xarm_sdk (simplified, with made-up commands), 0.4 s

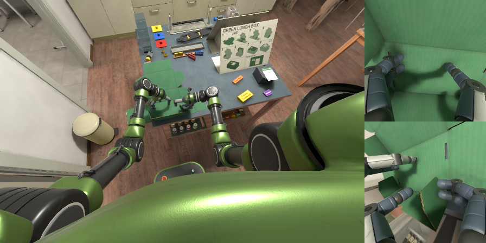R 531 -110 51, 20 57 -80, -6 -80 -59, 44, tips 0 -31 130, 12 29 131, -12 32 131. L 593 1 19, 0 1 -100, -1 -100 -1, 84, tips 0 51 145, 12 -51 146, -12 -50 146. Base. Camera 88 -16 821, 40 -10 -91, -26 -97 0
right.set_servo_cartesian([531.2, -110.0, 51.1, -143.5, -7.1, -9.7])
right.set_gripper_position(297)
right.move_thumb(0.0, -30.7, 129.6)
right.move_index(11.5, 29.3, 130.7)
right.move_middle(-11.5, 31.6, 130.6)
left.set_servo_cartesian([593.0, 0.6, 18.8, -179.6, -0.2, -0.3])
left.set_gripper_position(567)
left.move_thumb(0.0, 50.9, 145.5)
left.move_index(11.5, -50.6, 146.4)
left.move_middle(-11.5, -49.9, 146.4)
base.move(0.0, 0.0, 0.0)

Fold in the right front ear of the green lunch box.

right.set_servo_cartesian([504.9, -67.2, 43.4, -145.7, -7.3, -1.1])
right.set_gripper_position(291)
right.move_thumb(0.0, -30.1, 129.0)
right.move_index(11.5, 30.3, 130.7)
right.move_middle(-11.5, 28.6, 130.6)
left.set_servo_cartesian([592.0, 1.3, 9.0, -179.1, -0.1, -0.2])
left.set_gripper_position(609)
left.move_thumb(0.0, 55.8, 145.5)
left.move_index(11.5, -49.6, 146.5)
left.move_middle(-11.5, -53.8, 147.4)
base.move(0.0, 0.1, 0.0)
